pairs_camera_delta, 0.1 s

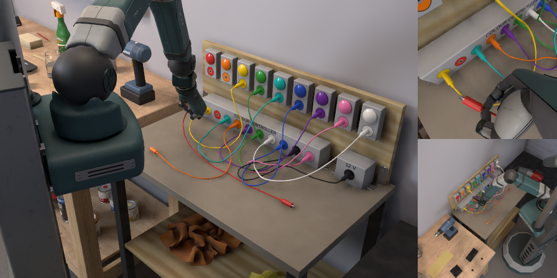R -73 -87 1567, -41 30 86, 73 68 11, 0, tips 17 37 106, 19 51 108, 6 44 63. Base. Camera 1656, -1 -86 -51

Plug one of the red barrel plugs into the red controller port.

position x=+25 y=+1 z=+10 rotation rx=-3.4 ry=+9.8 rz=+12.1 thumb thumb_x=+2 thumb_y=+10 thumb_z=-5 index index_x=+2 index_y=-9 index_z=-5 middle middle_x=+0 middle_y=+0 middle_z=+0 | base forward=+0 left=+0 turn_left=+0.0
